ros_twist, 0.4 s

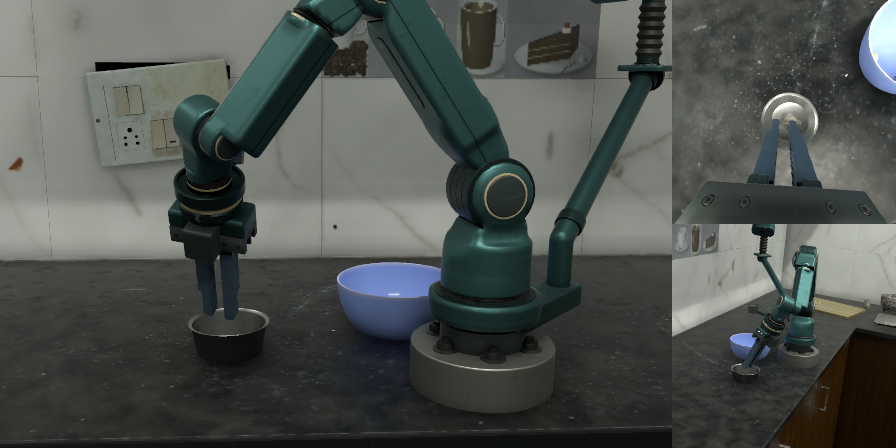R 253 140 61, 30 -30 -91, -86 -49 -13, 13. Camera -373 643 332, 65 -73 -22, -74 -67 0

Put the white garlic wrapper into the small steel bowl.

twist: {linear: {x: -0.017, y: 0.016, z: 0.124}, angular: {x: 0.01, y: 0.01, z: 0.00}}
gripper: {position: 0.039}
